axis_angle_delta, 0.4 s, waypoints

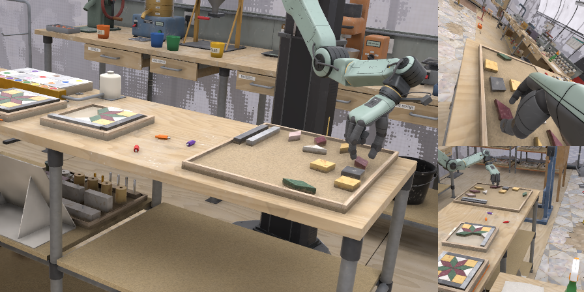R 415 569 53, 3 -1 -100, 91 -42 3, 25, tips 20 25 148, 20 86 150, 8 52 90, -13 49 79. Base. Camera 1836 1289 535, -71 -63 -31, -68 73 8

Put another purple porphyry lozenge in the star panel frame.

position: 0.0 0.0 -1.7; rotation: 0.98 -0.16 -0.08 0.1; gripper: 2.5; thumb: 0.0 0.0 0.0; index: 0.0 -0.1 0.0; middle: 0.0 0.0 0.0; ring: 0.0 0.0 0.0
base: 0.0 0.0 0.0
